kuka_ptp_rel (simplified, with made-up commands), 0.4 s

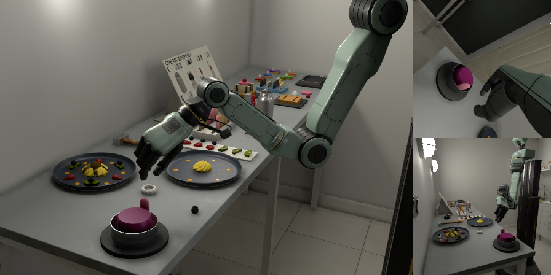R joints -37 17 111 7 -79 -42, 558 380 140, 44 -4 -90, 30 95 10, 15, tips 19 32 149, 20 80 150, 8 52 89, -13 48 79. Torso joints 731. Base. Camera 35 1364 672, 33 -87 -36, -93 -37 3

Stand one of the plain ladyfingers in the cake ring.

PTP_REL {A1 7.07, A2 -4.04, A3 6.85, A4 -3.35, A5 -2.87, A6 3.67}
